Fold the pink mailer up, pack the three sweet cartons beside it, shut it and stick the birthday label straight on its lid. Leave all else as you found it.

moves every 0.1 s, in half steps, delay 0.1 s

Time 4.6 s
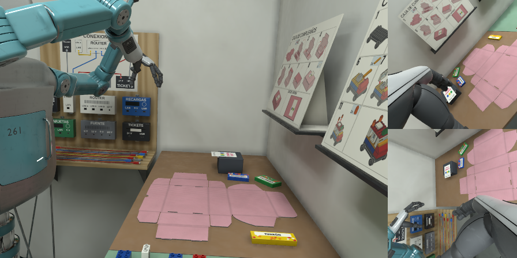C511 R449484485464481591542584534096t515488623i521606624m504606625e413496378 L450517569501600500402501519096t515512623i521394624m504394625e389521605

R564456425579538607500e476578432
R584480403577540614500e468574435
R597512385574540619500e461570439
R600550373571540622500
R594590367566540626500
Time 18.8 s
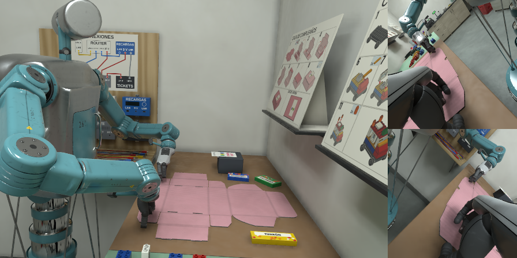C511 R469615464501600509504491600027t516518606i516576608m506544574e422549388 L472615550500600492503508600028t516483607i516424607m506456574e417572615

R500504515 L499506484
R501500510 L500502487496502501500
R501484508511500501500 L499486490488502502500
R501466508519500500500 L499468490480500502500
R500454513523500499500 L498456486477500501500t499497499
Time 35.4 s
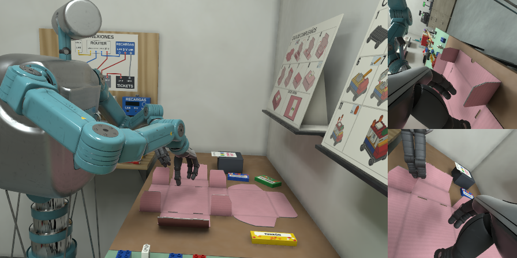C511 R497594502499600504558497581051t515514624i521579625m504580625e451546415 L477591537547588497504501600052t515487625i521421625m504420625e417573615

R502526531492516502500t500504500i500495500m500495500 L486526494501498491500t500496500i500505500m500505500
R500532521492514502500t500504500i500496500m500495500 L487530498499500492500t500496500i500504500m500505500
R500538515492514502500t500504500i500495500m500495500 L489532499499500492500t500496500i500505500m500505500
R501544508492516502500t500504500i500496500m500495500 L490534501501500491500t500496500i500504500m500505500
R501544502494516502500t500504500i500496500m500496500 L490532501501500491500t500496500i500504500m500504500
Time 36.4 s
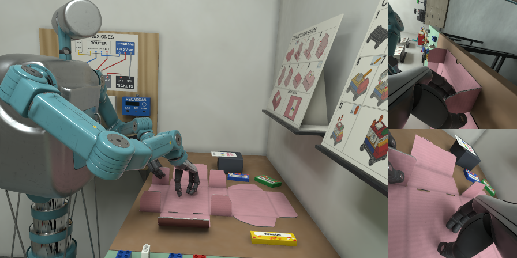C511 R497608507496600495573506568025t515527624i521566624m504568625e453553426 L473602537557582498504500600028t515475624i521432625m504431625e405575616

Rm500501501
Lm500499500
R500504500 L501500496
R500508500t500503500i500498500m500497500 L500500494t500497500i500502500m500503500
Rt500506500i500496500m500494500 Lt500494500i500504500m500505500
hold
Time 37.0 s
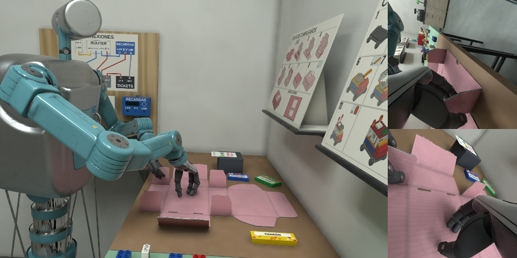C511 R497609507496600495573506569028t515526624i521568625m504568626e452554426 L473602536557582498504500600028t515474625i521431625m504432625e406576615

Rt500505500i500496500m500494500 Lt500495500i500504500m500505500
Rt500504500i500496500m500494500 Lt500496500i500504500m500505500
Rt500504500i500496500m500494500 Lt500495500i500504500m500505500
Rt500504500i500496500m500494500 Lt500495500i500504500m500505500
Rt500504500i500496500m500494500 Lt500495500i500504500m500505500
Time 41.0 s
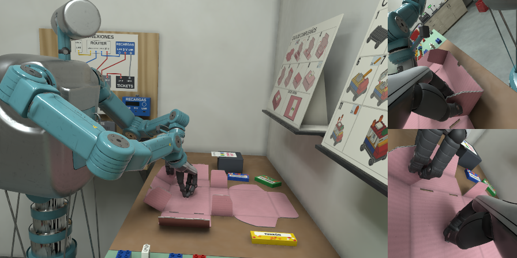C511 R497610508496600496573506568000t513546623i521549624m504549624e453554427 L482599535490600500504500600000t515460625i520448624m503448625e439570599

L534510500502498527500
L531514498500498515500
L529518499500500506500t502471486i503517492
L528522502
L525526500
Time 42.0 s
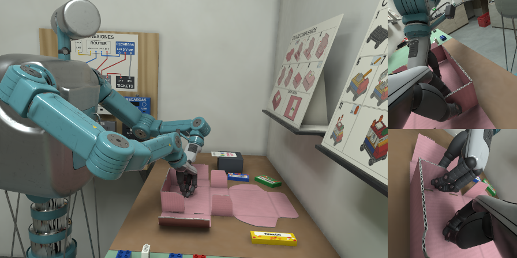C511 R497610508496600496573506568000t513546623i521549624m504549624e453554427 L493605535473596500504501600000t515459624i518447624m503446626e448566590

Lt501502500i501499500m500499500
Lt501502500i500498500m500498500
Lt500501500i500498500m500497500
Lt500505500i500494500m500493499
Lt500506500i501494500
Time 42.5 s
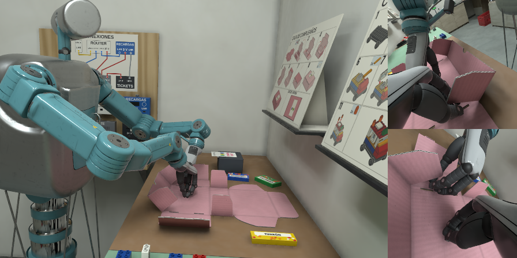C511 R497610508496600496573506568000t513546623i521549624m504549624e453554427 L493606535474596501504500600003t516462625i519444625m503443626e448567590

Lm501496500
Lm501499500
L509502501501500497500t500502500i501498501m501499500
L540500500500500485500
L573496498497500472500t500502500i500498501m500498500
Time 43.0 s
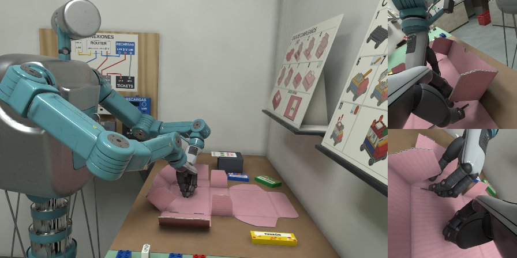C511 R497610508496600496573506568000t513546623i521549624m504549624e453554427 L495606535476597501504500600015t516468625i521438625m504438626e449566589

L587494497499500465500t500502500i500498500m500498500
L588494499498500463500
L589494501498500463500t500503500i500498500m500498500
L588496499499500465500t500502500
L575496499498500469500t500502500i500498500m500498500
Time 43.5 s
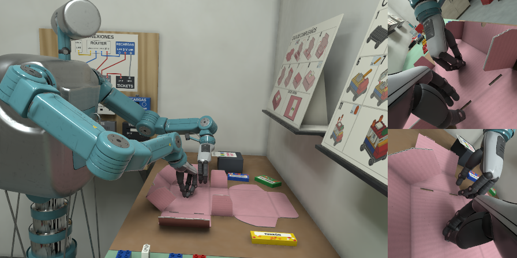C511 R497610508496600495573506568000t513546623i521549624m504549624e453554427 L518605535508600499504500600020t515471625i521435626m504436626e455560584

L558498498498500475500
L534500500500500485500
hold
hold
hold
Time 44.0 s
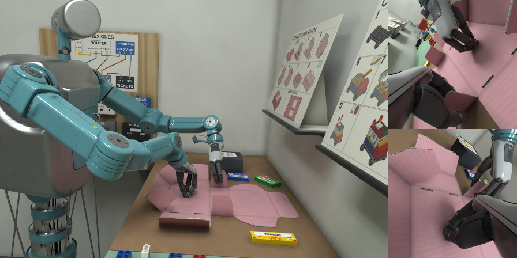C511 R497610508496600496573506568000t513546623i521549624m504549624e453554427 L529604534522597499504500600023t515472625i521434626m504434626e456558583

hold
hold
L504506501
hold
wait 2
L507502496
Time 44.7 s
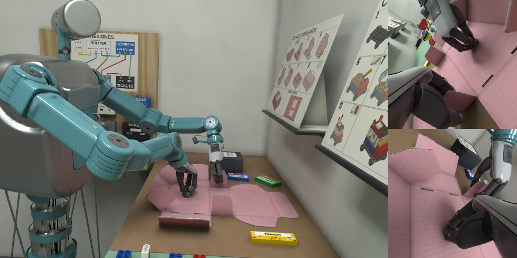C511 R497610508496600496573506568000t513546623i521549624m504549624e453554427 L529604534522597499504500600023t515472625i521434626m504434626e456558582

L512502492t500496500i500504500m500503500
Lt500494500i500506500m500506500
Lt500494500i500506500
Lt500495500i500506500m500506500
Lt500495500i500506500m500506500
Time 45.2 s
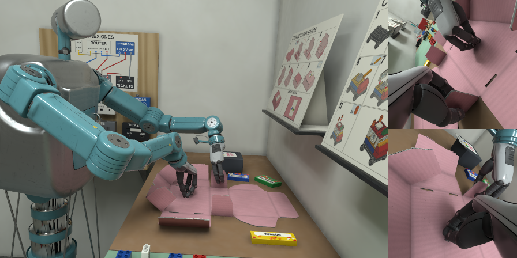C511 R497610508496600496573506568000t513546623i521549624m504549624e453554427 L530604533522597499504500600011t515466625i521440626m504440626e457557581

Lt500495500i500506500m500506500
Lt500495500i500507500m500506500
Lt500495500m500506500
L503502501501500497500t500499499i500503499m500501499
L496500501500500485500t501488495i499508496m501504497
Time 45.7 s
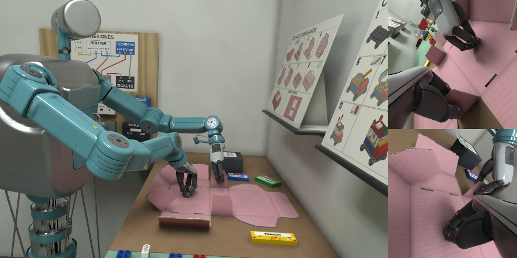C511 R497610508496600496573506568000t513546623i521549624m504549624e453554427 L530604533523597499504500600000t515462625i521447626m504447626e457557581

L490498501499500471500t502477490i499514493m501506495
L486496502499500465500t503469485i498517491m501508495
L484494501498502463500t503471486m500507496
L481494500497502463500i497518491m500508496
L479496500497500463500t503472487
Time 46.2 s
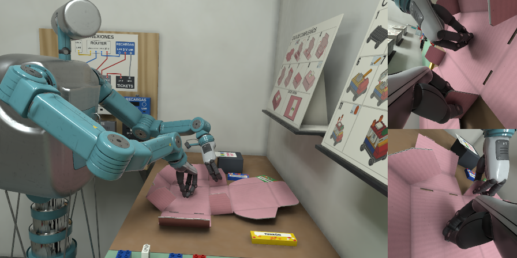C511 R497610508496600496573506568000t513546623i521549624m504549624e453554427 L527602533552585498504500600000t515460624i523448626m504448624e445569592

L477496501498500463500m501509496
L477496501498500463500
L477498501497500463500
L475498502497502465500
L475498500498502469500
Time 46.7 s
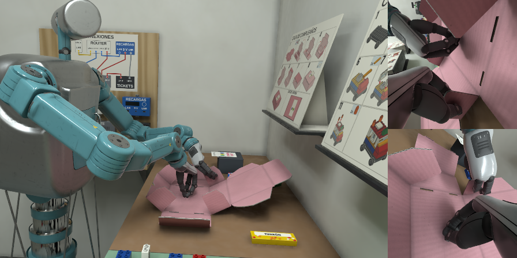C511 R497610508496600496573506568000t513546623i521549624m504549624e453554427 L522601534578563497504500600000t515460624i519448625m504448625e430576599

L475500500498500475500
L473502500
Rt505525488 L473502500500500500500
L472504498501500510500
L473508500502500518500
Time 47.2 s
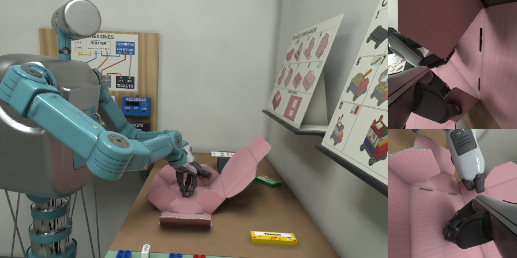C511 R497610508495600496573506568000t513546623i522549624m504549624e453554427 L516601534583555497504500600000t514460624i519448625m505448625e423579602

L473512500500500521500
L475516500500500521500
R502528493 L479520500500500521500
L485524500500500519500
hold
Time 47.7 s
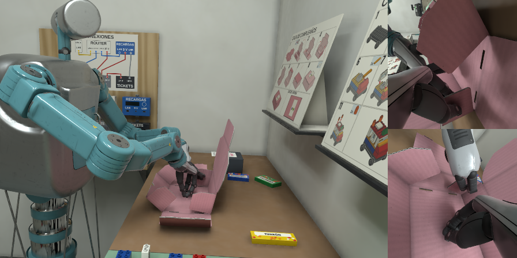C511 R497610508496600496573506568000t513546623i522549624m504549624e453554427 L511603534574567497504501600000t513460624i519448625m505448625e423578603

L494518500t507472487
L498516501502500506500
hold
L500514500
R500522494500500500500t505526486i498485492 L498514501t508471486i500520490m500510495
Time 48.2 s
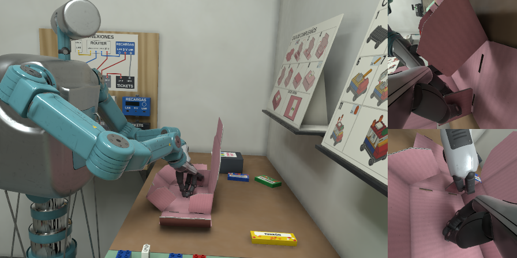C511 R497610508496600496573506568000t513546623i522549624m504549624e453554427 L511604534573568497504500600000t513460624i519448625m505448624e423578603

R490490495508494491500t506528485i498484492m501491495 L494514500t508469485i500521490
R479456499517486482500 L490514501
R466430507526484477500m500490495
R456434512526486477500 L494512500i498520490m502509496
R445454520526488477500m499489494
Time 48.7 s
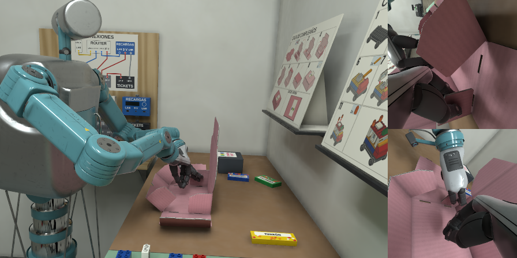C511 R490599510511599512565484575000t512548622i521550624m504551625e447555416 L509604534573568497504500600000t513460624i521449626m504448624e422579603

R435470525528488476500i499483491
R426486532531490478500t507525487
R426496537532490477500t507524487m502490495 Lt508469484m499510495
R425508541532492477500t506519491i499488494m502492496
R427516547531492478500t504510495i500494498m502495498
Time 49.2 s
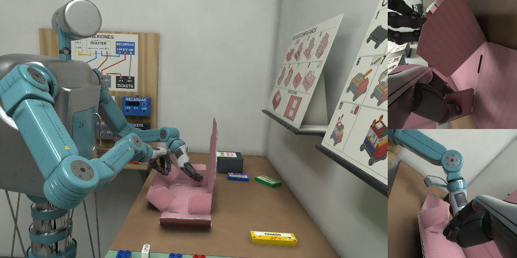C511 R472594519529587540551451571000t511549622i520549624m502550625e430570412 L509604534573568497504500600000t514460624i521449626m503449624e422579603

R432528549527492481500t503503498i502499500m501498499 Lm502509496
R444536548524494484500t503497500i503502501m500499500
R467546540515498489500m499500500e432546537
R491548532507500496500t501498500i501502501e463530535
R517528520 Lt508469484m499510494
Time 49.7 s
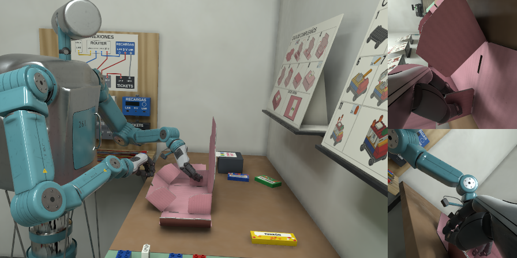C511 R461604531537574556541433562000t513545622i522553625m502551625e411584420 L509604534573568497504500600000t514460624i521448626m505448625e422579603

R536502507m501500500
R548490499
R556492497498500501500 Lt509469484m502508496
R558496496i499499499 L497512499499500492500
R547490497 L496514499500500479500
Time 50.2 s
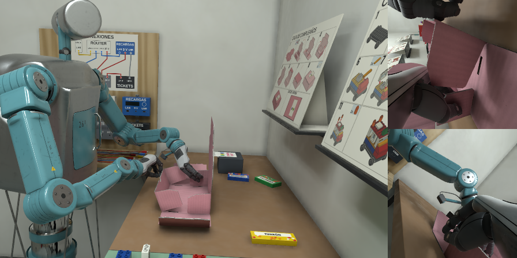C511 R471601532537574556540433562000t514544622i523553626m503550625e420581422 L510604534575566497504500600000t514460624i521448626m504448624e421579603

R533492498 L494516500499500471500
R521496500 L494516502498500469500
R510498499 L496516501500500475500m501510495
R503496497 L496516501501500483500
R491492490i500498500 L496518499501500489500
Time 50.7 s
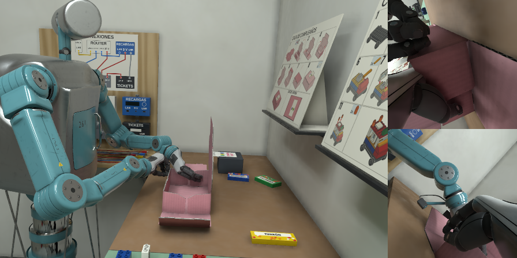C511 R475600532537574556540433562000t514544622i522553625m504549625e424579422 L510604534589546496504501600000t516460624i522448626m505448625e413582604

R478488478 L494520502501502491500t504469484i497521489
R474484452498500501500
R480480425498498501500i499498499
R488478405497496503500 L496522499
R496478396497494503500 L496520499503500491500
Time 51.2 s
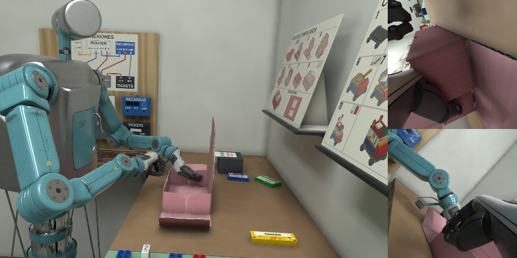C511 R470596516536575555540434564000t514544622i522553625m503551625e419572406 L510604534589546495504501600000t515460624i522449625m505448625e414581605

R500480391497494503500m500499500
R502480390497496503500 L494520502501500491500
R505480393495494504500
R509482396495492504500
R518484400494492502500t500499500i500499500m500501500
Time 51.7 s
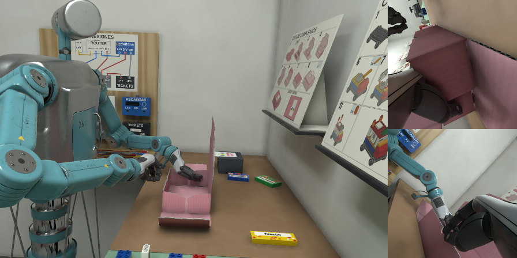C511 R471590487531578554538438569000t514544622i522553625m503550626e414548384 L509604534589546496504501600000t515460624i522449625m505448625e413581604

R526486405494490502500t499495501i500502500m500504500
R534488411493486504500t499490501i501506500m500509500e508420479
R542490415493484504500t500493501i500503500m500505500e511440488
R544494416493484504500t500491500i500507500m501508500
R548496419493484504500t501496500i499503500m501503500
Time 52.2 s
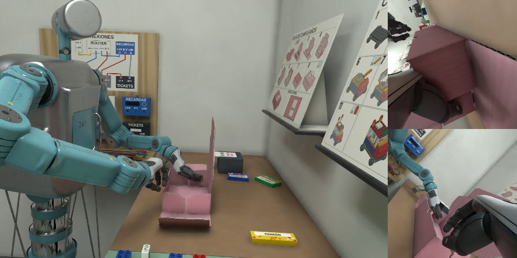C511 R480587463522582553530442576007t513535623i522557626m503557625e415530379 L509604534589546496504501600000t515460624i522449625m505448625e413581604

R551500425491482505500t501493500i499507500m501507500
R555510430490482503500t501497501i499503500m500503500
R565526435492484502500t501495501i500506500m500506500
R571538441494486502500t501498501i500503500m500503500
R566540456496490501500t501497500i500504500m500504500
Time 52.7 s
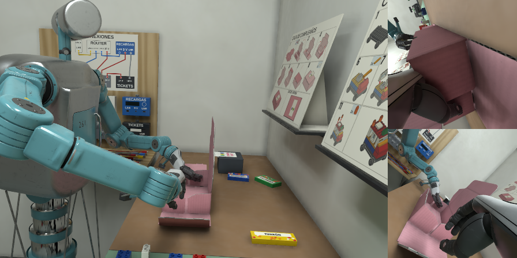C511 R495591444512585551519448583022t515528624i521565625m504565625e428531385 L509604534589546496504501600000t515460624i522449625m505448625e413581604

R549534469496492499500
R527520485
R510508497
hold
hold
hold
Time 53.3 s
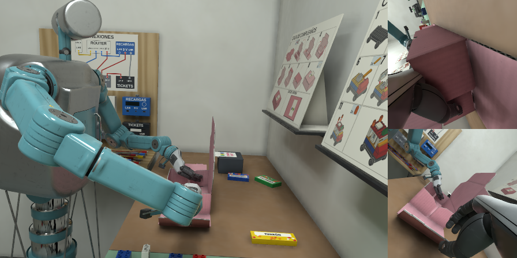C511 R502596440510586549516450585026t515526624i521567625m504567625e435534390 L509604534589546496504501600000t515460624i522449625m505448625e413581604

hold
R501516510t500502500i500498500m500499500
R501530523t500507499i500495499m500497499
R499534530501502502500t500501500i500499500m500499500
R498530528t501508498i500495499m500497499
R499520517t500499500i500500501m500499500
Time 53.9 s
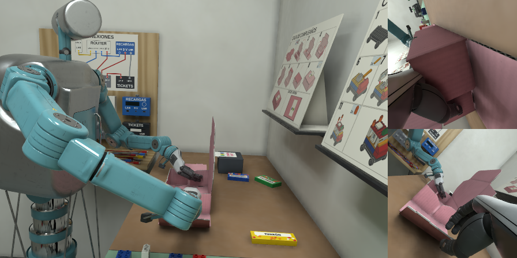C511 R502602444510586549517450585020t515530624i521564625m504566625e436538392 L509604534589546496504501600000t515460624i522449625m505448625e413581604

Rt500503500i500498500
Rt500507498i500495498m500497499
Rt500499500i500498499m500499500
Rt501508498i499493498m500496499
Rt500498502i500500502m500497501
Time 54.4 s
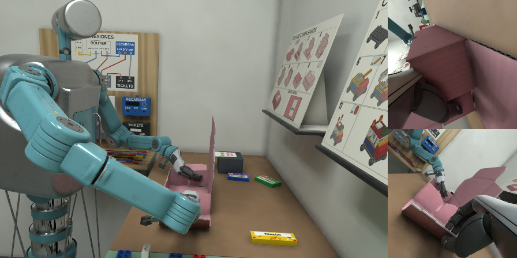C511 R502604446510586549517450585012t515535623i521560624m504563624e436539393 L509604534589546496504501600000t515460624i522449625m505448625e413581604

Rm500497501
Rt499499502i500499501m500497501
Rt500502501i500495500m500495500
Rt500504500i500494500m500495500
Rt500505500i500495500m500495500
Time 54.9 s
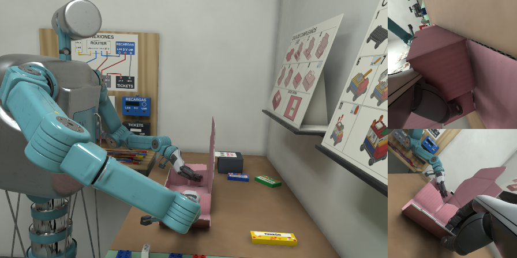C511 R502603446510586549517450585006t515536625i521556626m504557625e436539393 L509604534589546496504501600000t515460624i522449625m505448625e413581604

Rt500505500i500495500m500495500
Rt500508497i500494497m500497498
Rt502520491i499487494m500494496
Rt504531484i498482490m501490494
R501496504498500501500i498481491
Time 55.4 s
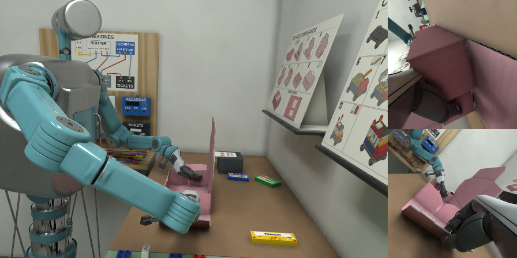C511 R502603446510586550517449585000t515539624i521552625m504555625e436539393 L509604534589546496504501600000t515460624i522449625m505448625e413581604

R503474522490498501500i498481490m501489494
R503452543482496502500
R504442558476494504500 L496520501
R504444564473494507500e529430512
R504446566472492505500e536430522
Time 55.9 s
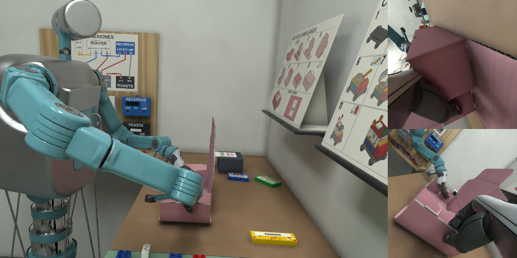C511 R502594455507593537515463591000t515541623i520552625m505555625e440526393 L509604534589546496504501600000t515460624i522448626m505448625e413581604

R503448566476490504500e540434531
R501454567484488503500
R503460566490488503500t505526487i499479489
R503472566496488501500
R503482560500490500500t504519491i499483492m500491495
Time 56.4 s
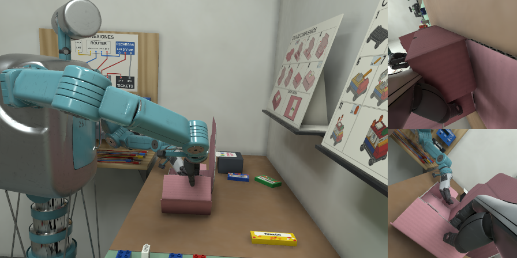C511 R503582471502598520507480598000t515542623i521553625m504555625e449513402 L509604534589546496504501600000t515460624i522449625m505448625e413581604

R501492535503494501500t501507498i499494498m500497499
R500498513t499500500i498500500m500501500
Rt498499500i496501500m500502500
Ri499501500m500502500
Ri499500499
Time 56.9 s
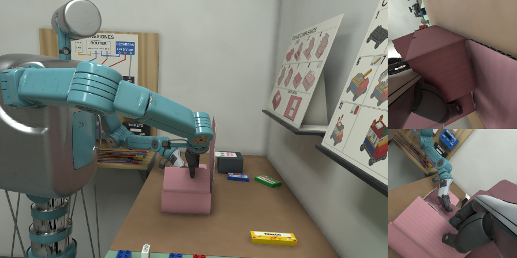C511 R503580477501598521503479598003t515539624i521556626m504556625e451513404 L509604534589546496504501600000t515460624i522449625m505448625e413581604

Rt499502499i499499499
hold
Rt499503499
Ri500498499
Rt499504498
hold
Rt499504498i500498500
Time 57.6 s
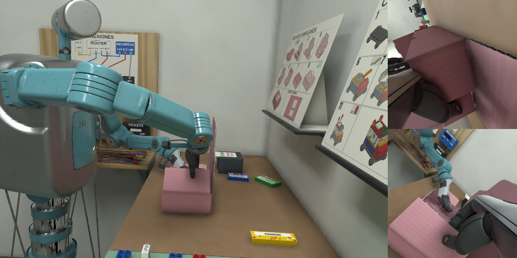C511 R503580477501598521503479598003t514539623i520556625m504557625e451513404 L509604534589546496504501600000t515460624i522448625m505448625e413581604

R503500501t500499501i501499500
Rt501501500i501497499m500498499
R503502501t502505499i500494498m500497499
R503502501t501507498i500496498
Ri500497499
Rt500504499
Rt500502500i500499500m500499500
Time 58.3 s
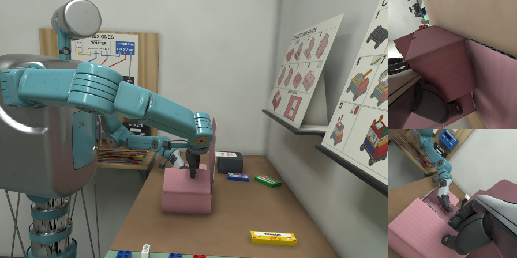C511 R503580477501598521503479598003t515537624i521555625m504556625e451513404 L509604534589546496504501600000t515460624i522448625m505448625e413581604

Rt500499500i500499500m500499500
Rt500499500i500501500m500501500
Rt500498500i500501500m500502500
hold
hold
R500498485504500501500t500498500i500503500m500503500
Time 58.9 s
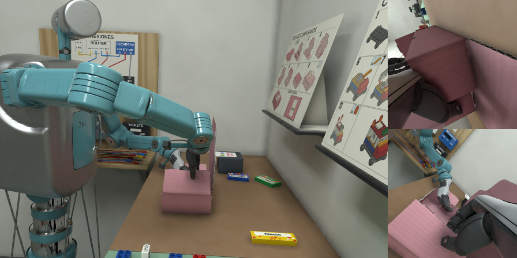C511 R503580477501598521503479598008t515534624i521557625m504557625e451513404 L509604534589546496504501600000t515460624i522449625m505448625e413581604

R500496460515500500500t500498499
R500496441523498499500t500496499i500505500m500505500
R497498434525498498500t500495500i500506500m500506500
R497502432527500500500t500495501i500506500
R496508430531502498500t500494501i500506500m500506500
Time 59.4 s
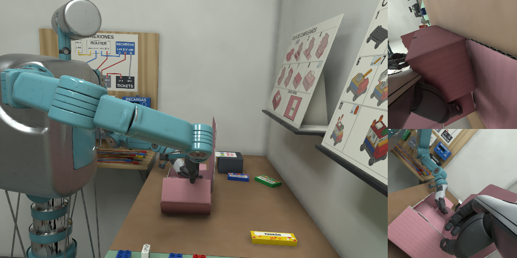C511 R502579463502592540503460592020t515529624i521564625m504564625e443522395 L509604534589546496504501600000t515460624i522449625m505448625e413581604

R496516430531504498500t500494500i500505500m500505500
R496522430532504500500t500495500i500506500m500506500
R497530440529502499500
R499538456525502498500t500496500i500505500m500505500
R499542477521500500500t500495500i500505500m500505500
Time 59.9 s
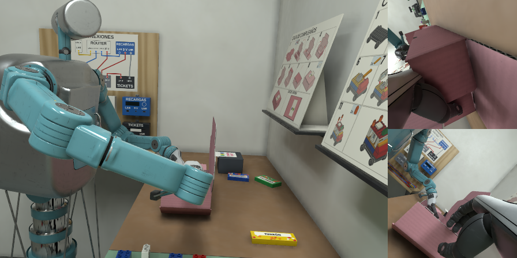C511 R501585447505577563504437577034t515522624i521571625m504572625e438534393 L509604534589546496504501600000t515460624i522449625m505448625e413581604

R500544494517498501500t500495500i500505500m500505500
R502538512511496501500t500496500i500504500m500504500
R504528530506496500500t500495500i500505500m500504500
R505518549502496499500t501495500i500504500m500504500
R503510562i500504500m500504500
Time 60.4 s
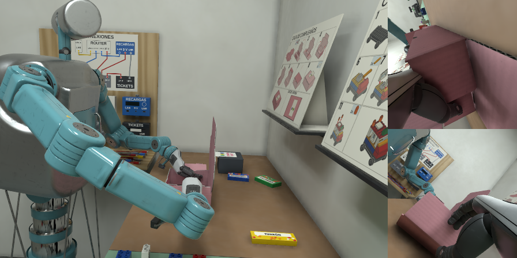C511 R502593452503571571502429570049t515515624i521579625m504579625e443543401 L509604534589546496504501600000t515460624i522449625m505448625e413581604

R503504568t500497500m500503500
R503504568i500502500e511496509
R504504570t500498500i500502500m500501500
R504504570498500501500i500502500m500501500
R503504566490500501500t500500501i499500500m500499500
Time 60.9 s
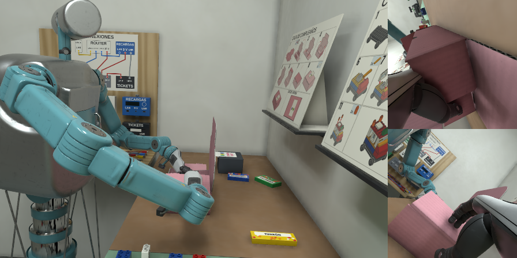C511 R502594471502571570502430571055t515512624i521582625m504582625e445543404 L509604534589546496504501600000t515460624i522449625m505448625e413581604

R503506560477500501500i500499500
R502508546468500500500t500503500m500499500
R500510527463500502500t500507499i500496500m500499500
R500510513463502497500t500507499
R499512509467506488500t500507499i500496500m500498500
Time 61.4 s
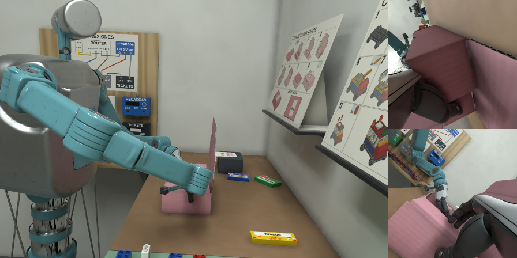C511 R502596480503588548502452588050t515515624i521579625m504581625e449534405 L509604534589546496504501600000t515460624i522449625m505448625e413581604

R497514505469508483500i500497500m500497500
R495516504470508480500t500506500i500496500m500497500
R497518503474508477500m500497500
R496518501477508476500t501505500i500496500
R496518499482506476500t501505500m500497500
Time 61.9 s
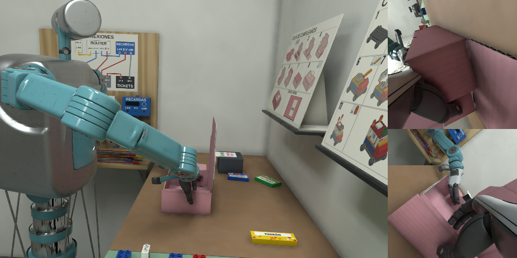C511 R502600480524594523502475597041t515520624i521575625m504577625e450523402 L509604534589546496504501600000t515460624i522449625m505448625e413581604

R497518499484504476500i500496500
R497518499484504476500t500504500m500497500
R497518499484504478500t500504500i500496500m500497500
R497518497483504480500t500504499i500496499m500497500
R497518497483502480500t500505499i500495499m500497500
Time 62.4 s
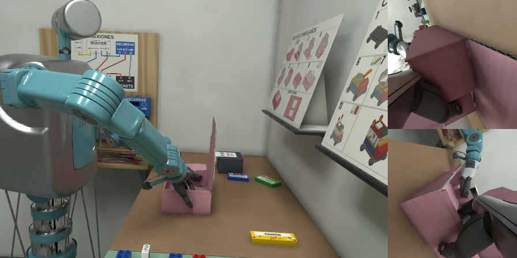C511 R502604479545589508502490599032t515525624i521571625m504572625e452516406 L509604534589546496504501600000t515460624i522449625m505448625e413582604

R499514496484500482500t501506499m500497500
R499512496486500483500t501506499i500495500m500497500
R501510496490502482500t501506499i500494499e509494516
R503510495494502481500t500506499i500492499m500497499e499512496
R504508494496500482500t500507498i500491498m500497499e493524485
